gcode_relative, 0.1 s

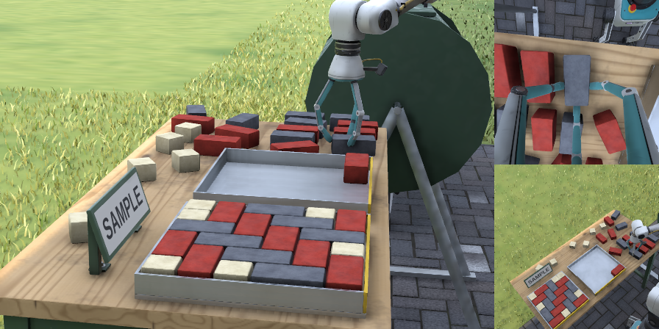R 433 -392 36, 0 0 -100, 52 85 0, 51, tips 0 -33 198, 27 18 199, -26 15 198. Base. Camera 602 1532 518, 3 -96 -28, -100 -4 2

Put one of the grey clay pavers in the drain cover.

G91 G1 X0.4 Y4.6 Z3.7 A0.0 B0.0 C0.0 S34.7
M100 (middle) -1.0 0.9 0.8
